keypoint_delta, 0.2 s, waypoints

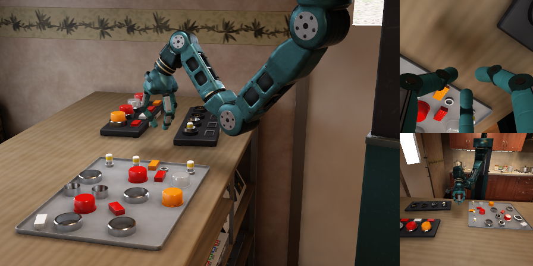R -112 463 1504, 2 100 -1, 99 -2 -11, 27, tips 0 -22 153, 19 11 152, -19 11 153. Base. Camera 1405, 0 31 95, 100 1 0

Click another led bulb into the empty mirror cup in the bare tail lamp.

R471500449493499497503501507t500500500i500500500m500500500 B500500500
